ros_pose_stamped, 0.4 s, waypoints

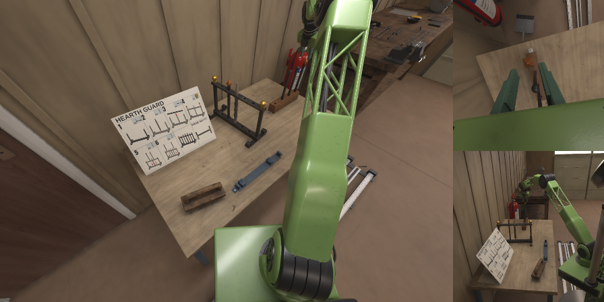R 1056 -339 1033, 19 -26 -95, -80 -60 0, 39. Base. Camera 16 190 1488, 62 -4 -78, -6 -100 0
pose: {position: {x: 1.0559, y: -0.3394, z: 1.0333}, orientation: {x: 0.882, y: -0.441, z: 0.146, w: 0.075}}
gripper: {position: 0.0386}
base: {forward: 0.0000, left: 0.0000, turn_left: 0.000}

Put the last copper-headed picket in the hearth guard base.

pose: {position: {x: 1.0603, y: -0.3454, z: 1.0138}, orientation: {x: 0.885, y: -0.437, z: 0.145, w: 0.072}}
base: {forward: -0.0002, left: 0.0003, turn_left: 0.000}
